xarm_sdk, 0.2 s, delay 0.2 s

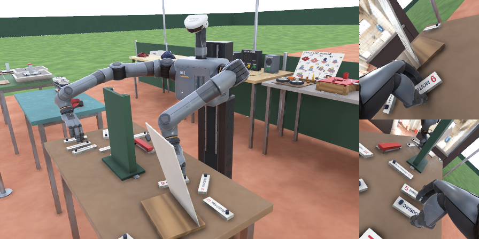R 652 -357 52, -1 -1 -100, 26 96 -1, 45, tips 16 16 124, 26 77 125, 6 77 125, -13 40 67. L 628 265 18, -1 -1 -100, -55 -83 1, 36, tips 17 -21 124, 26 -73 125, 6 -74 125, -13 -40 67. Base. Camera 1345 895 612, -73 -60 -34, -63 78 -3
right.set_servo_cartesian([652.4, -357.2, 51.7, -179.3, -0.3, 164.7])
right.set_gripper_position(395)
right.move_thumb(16.5, 15.9, 123.8)
right.move_index(26.3, 77.0, 125.0)
right.move_middle(5.6, 77.0, 125.1)
right.move_ring(-13.1, 40.3, 66.8)
left.set_servo_cartesian([627.5, 265.1, 17.7, 179.4, 0.2, -33.5])
left.set_gripper_position(316)
left.move_thumb(16.6, -21.4, 123.9)
left.move_index(25.9, -73.4, 124.9)
left.move_middle(5.6, -73.9, 124.5)
left.move_ring(-13.1, -40.4, 66.6)
base.move(0.0, 0.0, 0.0)

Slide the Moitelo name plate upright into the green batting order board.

right.set_servo_cartesian([652.4, -357.2, 51.9, -179.3, -0.3, 164.6])
right.set_gripper_position(397)
right.move_thumb(16.6, 15.9, 123.8)
right.move_index(26.6, 77.0, 125.0)
right.move_middle(5.6, 76.6, 125.0)
right.move_ring(-13.1, 40.1, 66.3)
left.set_servo_cartesian([627.2, 264.8, 16.5, 179.5, 0.2, -33.5])
left.set_gripper_position(128)
left.move_thumb(16.6, -25.0, 124.0)
left.move_index(25.7, -68.4, 125.1)
left.move_middle(5.6, -69.6, 124.6)
left.move_ring(-13.1, -40.4, 66.7)
base.move(-0.1, 0.0, 0.0)
